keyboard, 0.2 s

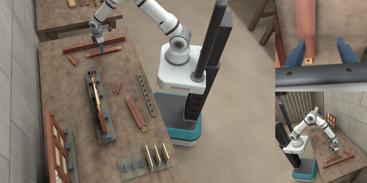R -273 1245 1237, 1 100 -4, 42 -4 -91, 60. Base. Camera 1334, 0 82 57, 100 0 0

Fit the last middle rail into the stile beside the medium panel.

> f10 w23 i1 e5
